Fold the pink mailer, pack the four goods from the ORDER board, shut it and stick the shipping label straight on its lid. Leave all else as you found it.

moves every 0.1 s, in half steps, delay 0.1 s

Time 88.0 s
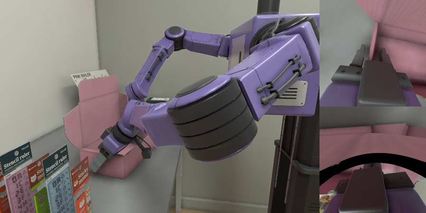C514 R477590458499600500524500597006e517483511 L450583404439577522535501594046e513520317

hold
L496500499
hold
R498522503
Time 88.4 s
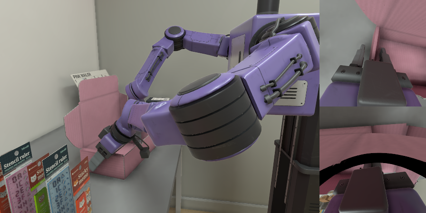C514 R477590459499600500524500597006e517483511 L449582403439576523535500594046e513520316

R496522505 L496504502
hold
hold
L493504502493502502476
L490504503484504505500e493510512
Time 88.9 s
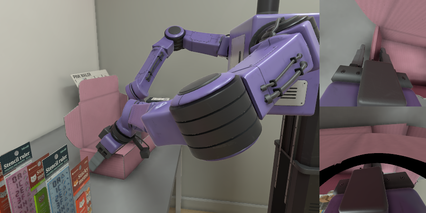C514 R477590459499600500524500597006e517483511 L449582403438575523535500594046e513520316

L488504496473504510500
L485502487466502512500
L486506482468500514500
L486510482472498511500
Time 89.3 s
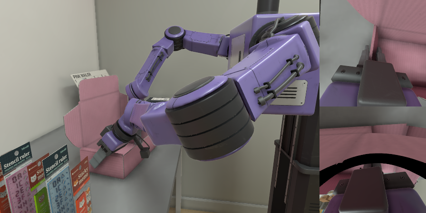C514 R477590458499600500524500597006e517483511 L449582403435575514537514592024e511521319

L485516484477498508500
L486522485480496507500
L486526485
L488530486
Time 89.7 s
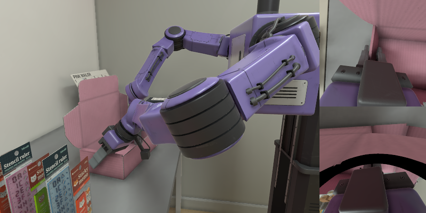C514 R477590458499600500524500597006e516483511 L448582403432573508536524590025e510522321

L487532488
hold
hold
hold
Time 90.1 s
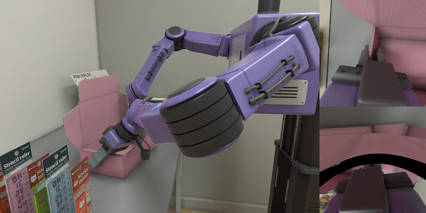C514 R477590458499600500524500597006e516483511 L448582402431572506536526590025e510522322

hold
hold
hold
hold
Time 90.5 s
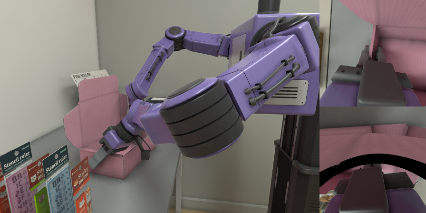C514 R477590458499600500524500597006e516483511 L448582402431572506536526590024e510522322

hold
hold
hold
hold
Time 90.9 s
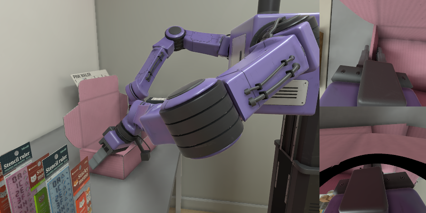C514 R477590458499600500524500597006e516483511 L448583402431572506535527590024e510523322

hold
hold
hold
hold
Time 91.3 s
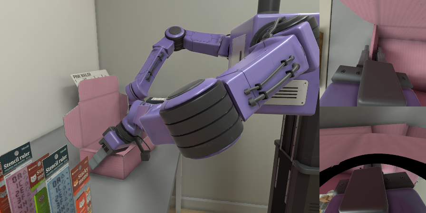C514 R477590458499600500524500597006e516483511 L448583402431572506535527590024e510523322

L488536493497500498500
L488544493
L486552495500500497500
L488556496504498495500
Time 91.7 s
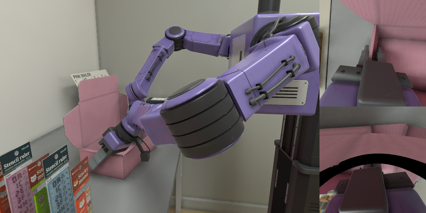C514 R477590458499600500524500597006e516484511 L448583402431572507536526590025e510522321

L490558497505498494500
L490558497508498493500
L488556499509500494500
L489554502512500497500
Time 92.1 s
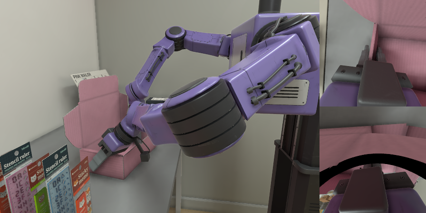C514 R477590458499600500524500597006e516484511 L448584402434575508536522591024e510522321

L488554503513500499500
L488552503513500499500
L488552503514502501500
L488550503514502501500
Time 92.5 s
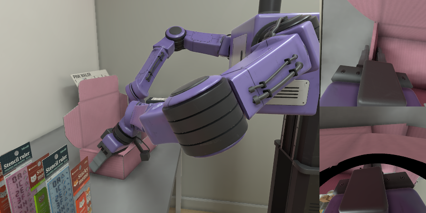C514 R477590458499600500524500597006e516484511 L449585403437576512536516592024e510521320

L486550505514502501500
L486548505514502501500
L486538505513502502500
L486526505513502502500e514514491
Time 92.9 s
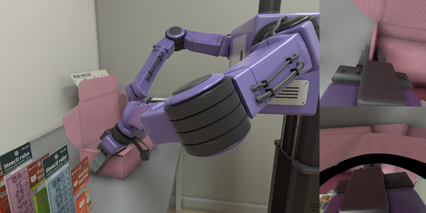C514 R477590458499600500524500597006e516484511 L449585403439577516536509593025e511521319

L486512505512502504500
L488500503512502504522
L486490502512502504500
L486484499512502504500
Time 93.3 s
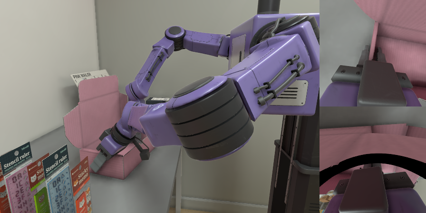C514 R477590458499600500524500597006e517483511 L449584404440577520536504593046e512521318

L488490499
hold
hold
hold
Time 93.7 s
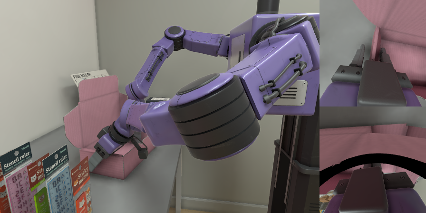C514 R477590458499600500524500597006e517483511 L448582403439575524537500593046e513520316

hold
hold
hold
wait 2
L494508501
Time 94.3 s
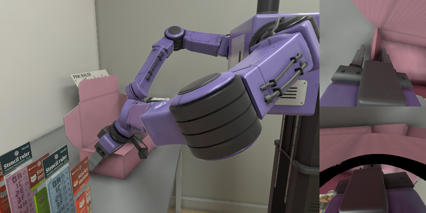C514 R477590458499600500524500597006e516483511 L448582403439575524537500593046e513520316

hold
hold
hold
hold
L496504502493502500476
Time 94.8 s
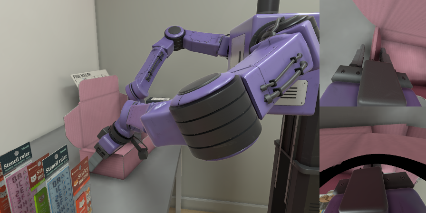C514 R477590458499600500524500597006e516483511 L448582403439575524537500593046e513520316

L497504500485502504500
L494504495474500508500
L488502489469500512500
L488506486469498512500
